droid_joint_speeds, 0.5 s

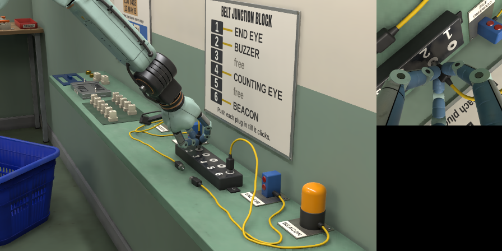R joints 11 39 91 73 25 -100, 662 -29 61, 57 29 -77, 69 34 64, 6, tips 0 -7 144, 12 6 146, -12 6 146. Torso joints 266. Base. Camera 36 -1196 509, 44 85 -30, 89 -46 0

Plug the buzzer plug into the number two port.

[0.00, 0.03, 0.01, 0.11, -0.01, -0.12, 0.90, 0.000, -0.003, 0.002, 0.000, 0.000, 0.000, 0.000, 0.000, 0.000, 0.000, 0.000, 0.000, 0.000]
